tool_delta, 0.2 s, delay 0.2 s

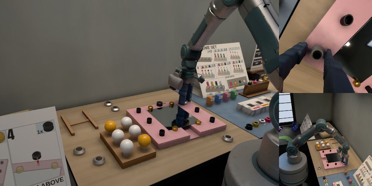R 230 473 1012, -6 100 -7, -63 -10 -77, 48. Base. Camera 514, 1 39 92, 100 -4 0

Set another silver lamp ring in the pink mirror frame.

R500502486500500500499 B500500500
